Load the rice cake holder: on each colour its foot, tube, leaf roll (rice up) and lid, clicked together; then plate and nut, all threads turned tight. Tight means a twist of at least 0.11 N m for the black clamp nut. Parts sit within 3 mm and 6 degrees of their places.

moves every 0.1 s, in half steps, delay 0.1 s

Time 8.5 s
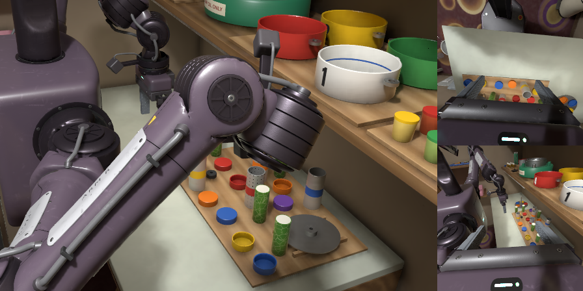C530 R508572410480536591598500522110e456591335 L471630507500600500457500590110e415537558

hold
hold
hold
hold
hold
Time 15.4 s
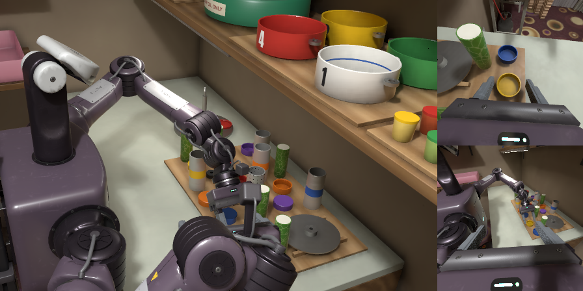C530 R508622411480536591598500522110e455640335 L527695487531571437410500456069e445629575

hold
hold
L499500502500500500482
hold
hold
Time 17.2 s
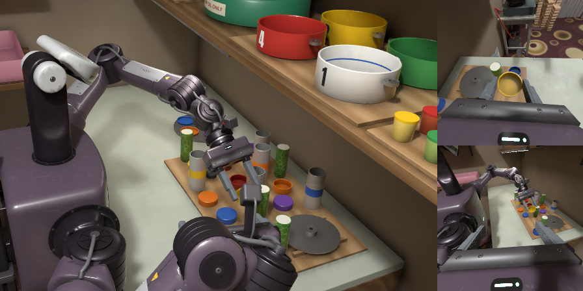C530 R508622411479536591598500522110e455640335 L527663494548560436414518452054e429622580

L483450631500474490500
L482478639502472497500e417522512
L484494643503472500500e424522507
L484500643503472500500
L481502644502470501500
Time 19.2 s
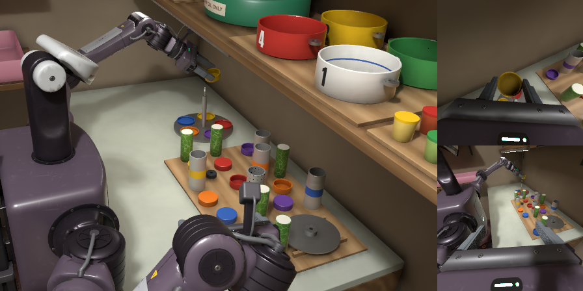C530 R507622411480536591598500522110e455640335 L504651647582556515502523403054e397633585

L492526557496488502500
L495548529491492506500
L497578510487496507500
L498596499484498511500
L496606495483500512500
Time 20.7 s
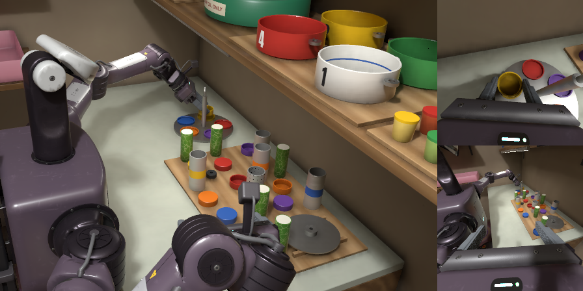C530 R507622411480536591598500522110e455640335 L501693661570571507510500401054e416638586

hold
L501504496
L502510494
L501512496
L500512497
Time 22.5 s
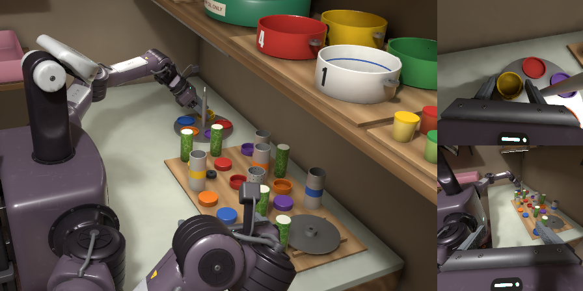C530 R507622411480536591598500522110e455640335 L502697660570571507510500401066e416640586

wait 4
L499498494
hold
hold
hold
L498490499
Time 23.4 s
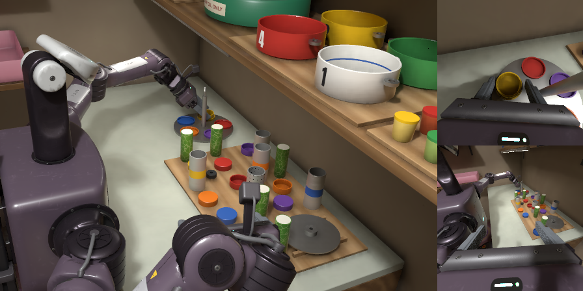C530 R507622411480536591598500522110e455640335 L502697660570571507510500401066e416640586

L498476499500500500495
L498448499
L500424497
L500402497
L498394496
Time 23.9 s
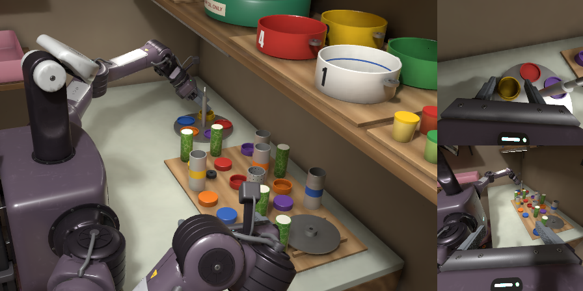C530 R507622412480536591598500522110e455640335 L502687660571571507510500401061e417636586

L500398497
L500412497
L500440497
L501468496
L508488483500504500500
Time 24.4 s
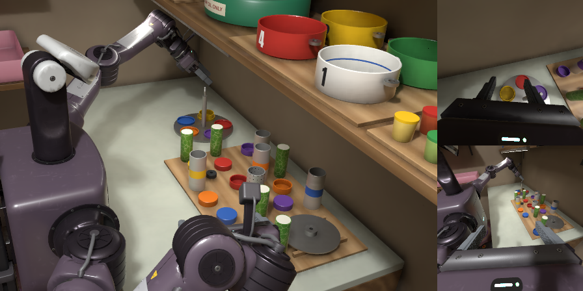C530 R507622411480536591598500522110e455640335 L503662660570571507510500401061e426624582

L517496468500508500500
L533500440500516500500
L547500412500522500500
L551498388500528500500
L550496372500534500500
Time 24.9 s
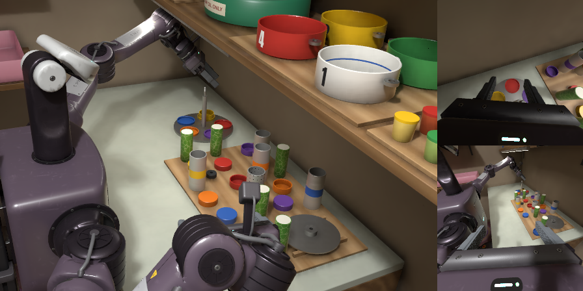C530 R507622411480536591598500522110e455640335 L510661648571571499499500400061e422623582

L542498366500536500500
L530498365500536500500
L516498367498534499500
L505498368498534499500
L492500368498536499500
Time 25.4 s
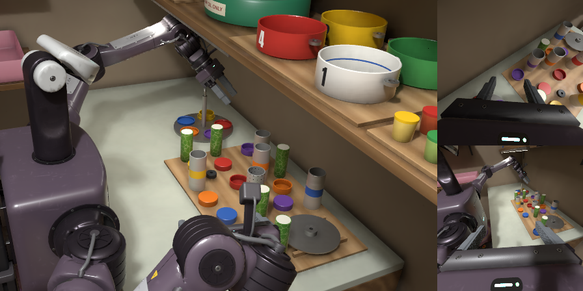C530 R507622411479536591598500522110e455640335 L521661612567571477468500405061e413625584

L481500367498538499500e476504502
L467500369499536502500e472504501
L454498369499536502500e469506501
L442498372497536500500
L432500378497534500500
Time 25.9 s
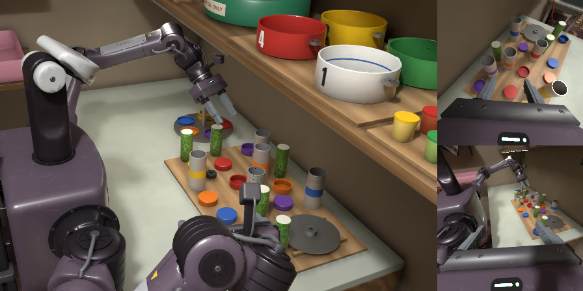C530 R507622411479536591598500522110e455640335 L515661576556571457438501421061e405628585

L431500392499530502500
L436498409499526502500
L452500438497518500500
L470504464497512500500
L485520483
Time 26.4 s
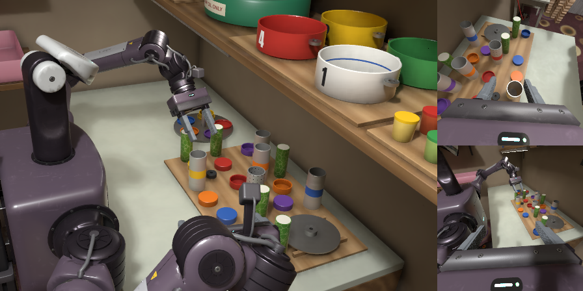C530 R507622411479536591598500522110e455640335 L499661549543571444421500439061e396632585

L494534495
L497534500
L497524500
L497512500
hold
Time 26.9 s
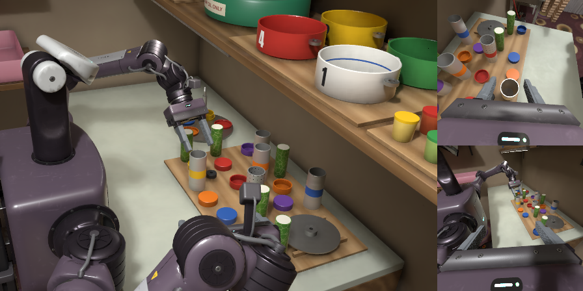C530 R507622411479536591598500522110e455640335 L498668547541571443419500441061e394635585

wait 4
L499500502
hold
hold
hold
L497526498
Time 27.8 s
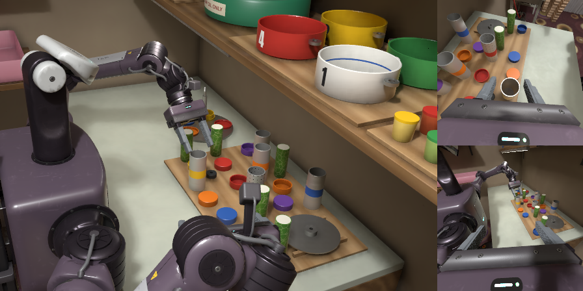C530 R507622411480536591598500522110e455640335 L498669548541571443419500441061e394635585

L496552499500500500493
L497552500
L499538502
L497522500
L498506499501500498500
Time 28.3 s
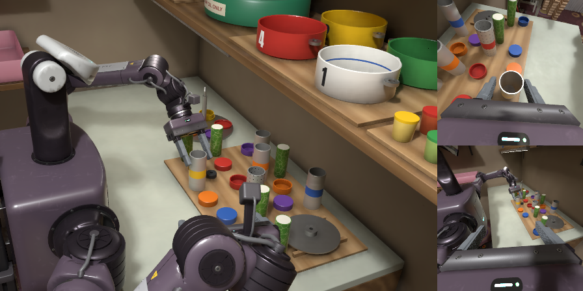C530 R507622411480536591598500522110e455640335 L498680548541571442419499441060e392638585

hold
L497498500500500500481
L497500500
hold
hold
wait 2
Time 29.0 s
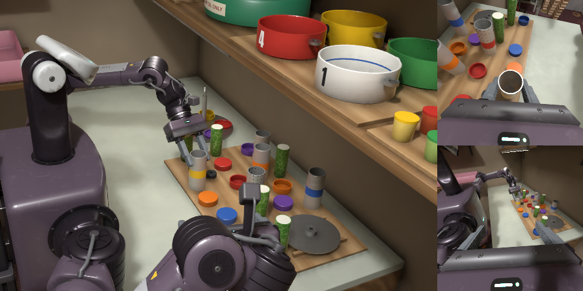C530 R507622411480536591598500522110e455640335 L497680548542571443419500441047e392638585

L498490499502500497500
L500476500504500491500
L503446502507500480500
L510420507512498471500
L525414519513494470500
L542426537509488472500
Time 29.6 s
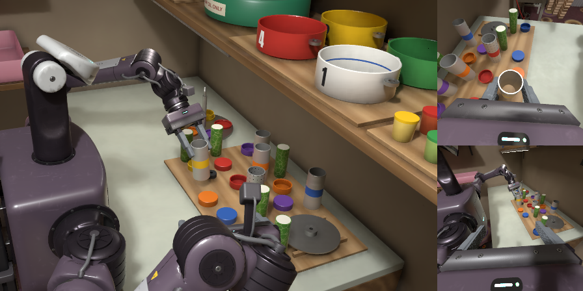C530 R507622411479536591598500522110e455640335 L499669548551568447420515441047e388639584

L564454564505478481500e517484501
L578478589497470490500e529478505
L579492614495464494500e538480504
L572498630495460496500e536486505
L558498642495458496500e535490504
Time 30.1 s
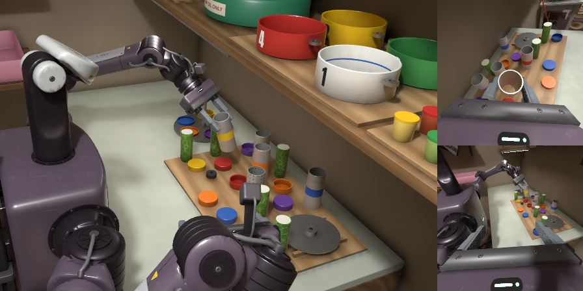C530 R508622411480536591598500522110e455640335 L516658569571560463438527426047e393635585

L543498648495458496500e530492503
L526500653495458496500e524490501
L512500655495458496500e522496501
L495498652494458498500e520494500
L480502648493458502500e523492500
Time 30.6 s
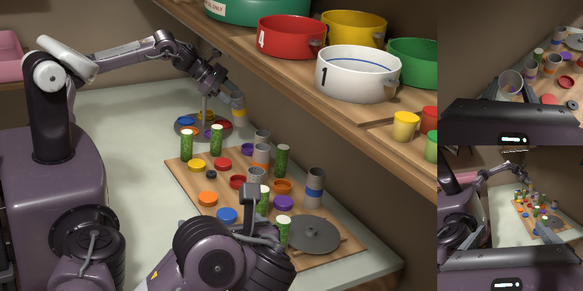C530 R507622411480536591598500522110e455640335 L527658609582557490471524407047e401632586

L464500643488458506500
L450502635483458509500
L436502620482460511500
L428504604482460514500
L432504579482466514500
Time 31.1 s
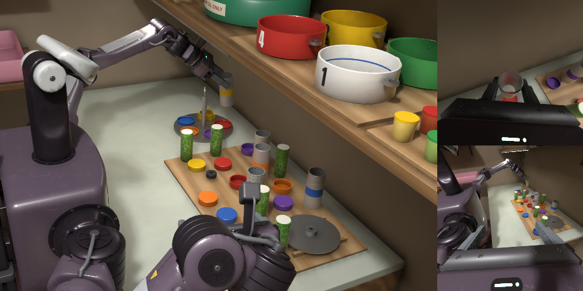C530 R507622411480536591598500522110e455640335 L516659647577562513507511401047e409629585

L442510553484476511500
L460528530490484507500
L477544513494492505500
L492540504
L496526499
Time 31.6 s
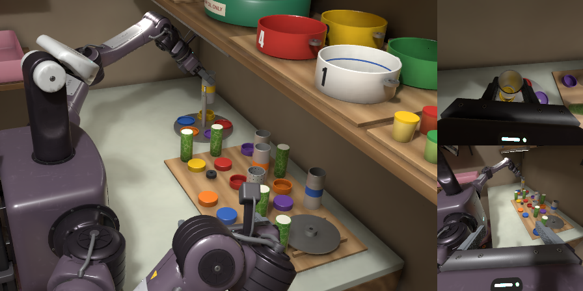C530 R507622411480536591598500522110e455640335 L503665660568570519527500404047e414628585

L498512496
hold
hold
L498496499
hold
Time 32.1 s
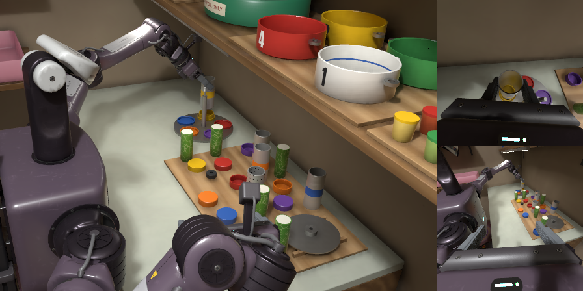C530 R507622411480536591598500522110e455640335 L503669660568571519527500404047e413630585

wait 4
L498498496
hold
hold
hold
L501508498
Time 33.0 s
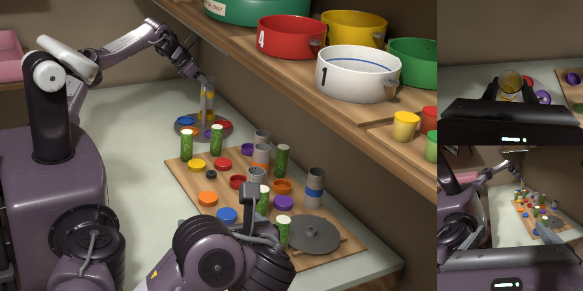C530 R507622411480536591598500522110e455640335 L503669660568571519527500404047e412630585

L502520497
L500524497
L498522499
L498522499
L500526497
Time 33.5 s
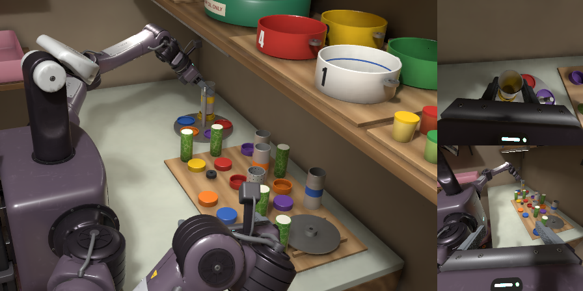C530 R507622411480536591598500522110e455640335 L503674660568571519527500404047e411632586

L497524498
L498532499
L500538500
L499544502
L499548502
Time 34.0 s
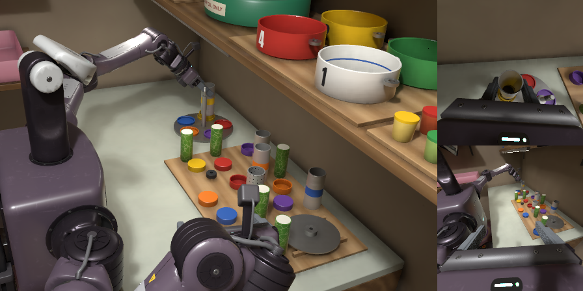C530 R507622410480536591598500522110e455640335 L503675660570569520527500404047e410634586

L499552502
hold
hold
hold
L499540504
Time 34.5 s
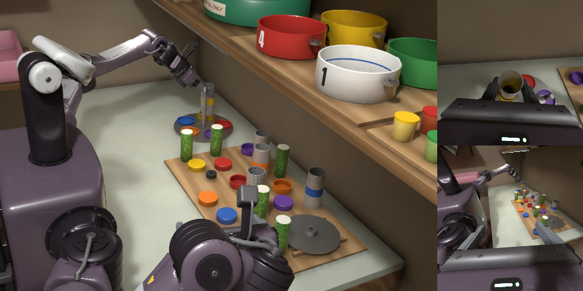C530 R507622410480536591598499522110e455640335 L503675660571568520527500404047e409634586

L499524504
L499502502497500508500
L497478500
L496462499
L495456496
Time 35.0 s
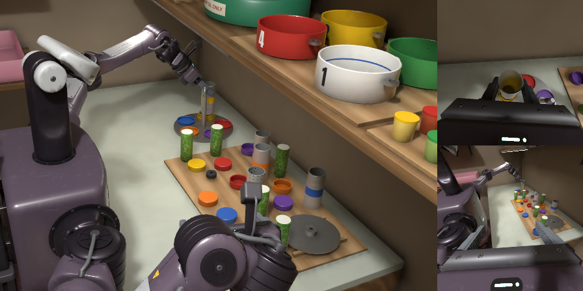C530 R508622412480536591598500522110e455641335 L504673661568571519527500404047e412632586

L495474496
hold
L500498500
hold
L498500499
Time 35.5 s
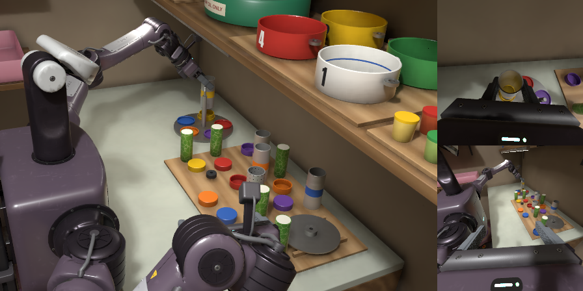C530 R507622411480536591598500522110e455640335 L503669660568571519527500404047e413630585

L497510498
L497520500
L497524500
L498524499
L498524499
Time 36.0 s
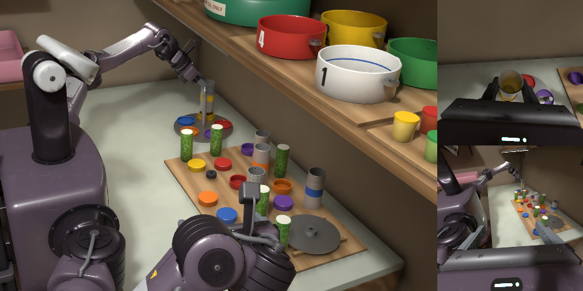C530 R507622411480536591598500522110e455640335 L503673661568571519527500404047e412631586

L498524499
L498522499
L498518496
L500512497
L498512499
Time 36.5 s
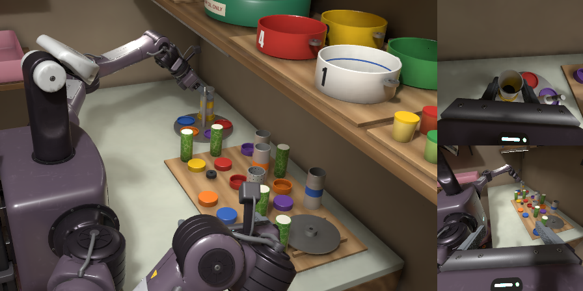C530 R507622411480536591598500522110e455640335 L503679661568570519527500404047e410634586

L498516499
L498520499
hold
hold
L498524499
L498528499
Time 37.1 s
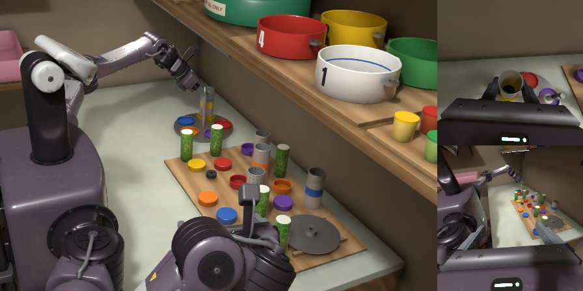C530 R507622411480536591598500522110e455640335 L503679661569570520527501404047e410635586

L497530500
L499532502
hold
hold
hold
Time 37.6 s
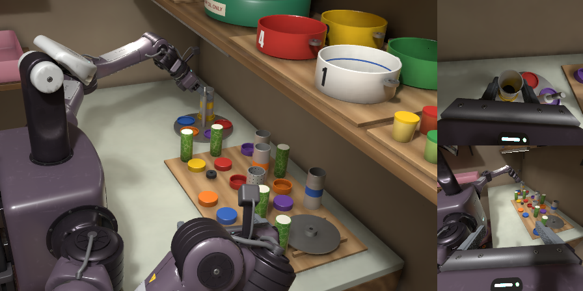C530 R507622411480536591598500522110e455640335 L503679660569569520527501404047e410635586

L500516500498500503500
L500504500498500503510
L498500499
L498500499
hold
